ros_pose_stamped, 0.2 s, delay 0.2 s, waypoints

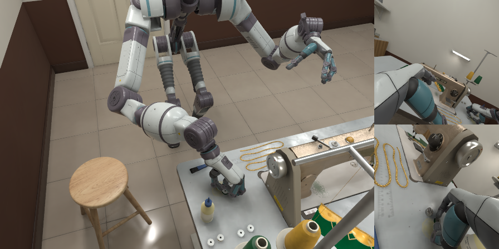R 958 -113 7, 19 -14 -97, 76 65 5, 5, tips 24 39 133, 27 73 136, 9 56 79. L 675 320 244, 45 -76 -46, -89 -44 -15, 119, tips 21 13 152, 30 -130 154, 6 -130 154. Camera 1367 -374 847, -66 20 -72, 29 96 0
right_pose: {position: {x: 0.9577, y: -0.1134, z: 0.0066}, orientation: {x: 0.419, y: 0.901, z: -0.023, w: 0.114}}
right_gripper: {position: 0.0054}
right_thumb: {thumb_x: 0.0237, thumb_y: 0.0385, thumb_z: 0.1329}
right_index: {index_x: 0.0268, index_y: 0.0730, index_z: 0.1356}
right_middle: {middle_x: 0.0085, middle_y: 0.0556, middle_z: 0.0787}
left_pose: {position: {x: 0.6753, y: 0.3198, z: 0.2445}, orientation: {x: 0.703, y: -0.485, z: 0.473, w: 0.217}}
left_gripper: {position: 0.1190}
left_thumb: {thumb_x: 0.0213, thumb_y: 0.0135, thumb_z: 0.1519}
left_index: {index_x: 0.0299, index_y: -0.1295, index_z: 0.1536}
left_middle: {middle_x: 0.0058, middle_y: -0.1301, middle_z: 0.1545}

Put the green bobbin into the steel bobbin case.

right_pose: {position: {x: 0.9575, y: -0.1143, z: 0.0256}, orientation: {x: 0.421, y: 0.900, z: -0.021, w: 0.113}}
right_gripper: {position: 0.0000}
right_thumb: {thumb_x: 0.0247, thumb_y: 0.0425, thumb_z: 0.1319}
right_index: {index_x: 0.0278, index_y: 0.0690, index_z: 0.1336}
right_middle: {middle_x: 0.0086, middle_y: 0.0559, middle_z: 0.0784}
left_pose: {position: {x: 0.6749, y: 0.3197, z: 0.2446}, orientation: {x: 0.703, y: -0.485, z: 0.473, w: 0.217}}
